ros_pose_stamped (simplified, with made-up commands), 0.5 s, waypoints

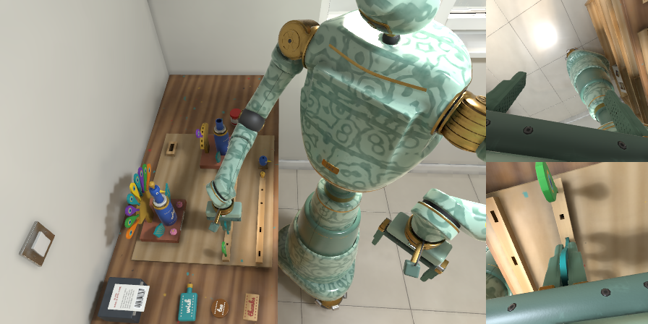R 438 -175 95, 7 6 -100, 66 -75 0, 5. L 291 288 387, 0 0 -100, 0 -100 0, 110. Base. Camera 709 253 1126, -39 -45 -80, -71 70 -5
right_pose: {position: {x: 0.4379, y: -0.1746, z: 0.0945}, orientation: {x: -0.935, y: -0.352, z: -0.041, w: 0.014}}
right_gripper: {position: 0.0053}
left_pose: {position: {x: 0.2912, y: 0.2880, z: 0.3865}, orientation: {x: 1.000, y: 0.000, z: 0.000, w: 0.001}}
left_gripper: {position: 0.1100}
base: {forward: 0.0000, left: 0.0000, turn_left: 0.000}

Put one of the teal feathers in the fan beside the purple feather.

right_pose: {position: {x: 0.4370, y: -0.2436, z: 0.1694}, orientation: {x: -0.936, y: -0.351, z: -0.011, w: 0.006}}
right_gripper: {position: 0.0061}
left_pose: {position: {x: 0.2911, y: 0.2880, z: 0.3865}, orientation: {x: 1.000, y: 0.000, z: 0.001, w: 0.000}}
